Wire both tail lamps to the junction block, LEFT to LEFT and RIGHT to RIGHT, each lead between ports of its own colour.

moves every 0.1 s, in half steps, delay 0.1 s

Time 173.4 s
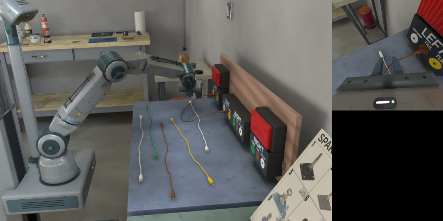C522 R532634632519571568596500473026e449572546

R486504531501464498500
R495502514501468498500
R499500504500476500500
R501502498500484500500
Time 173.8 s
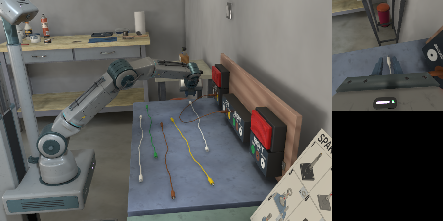C522 R529635640501571571600499500026e457581549

R500498500500492500500
R501498498
hold
hold
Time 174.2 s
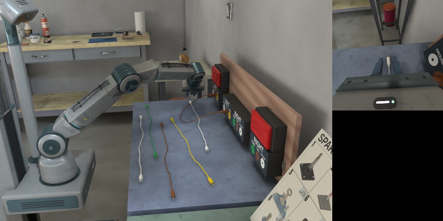C522 R529635640495571570600500507026e459584550

R499508504
R497520508
R496532512
R495536514
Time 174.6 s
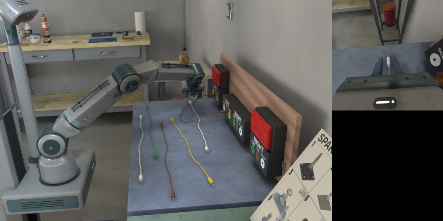C522 R529637641495571570600500507026e459585550

R498534510
R498528506
R499518502
R499512502
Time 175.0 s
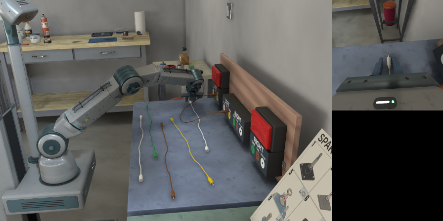C522 R529644643495571570600500507026e461587551

hold
hold
R500500500500500500474
hold
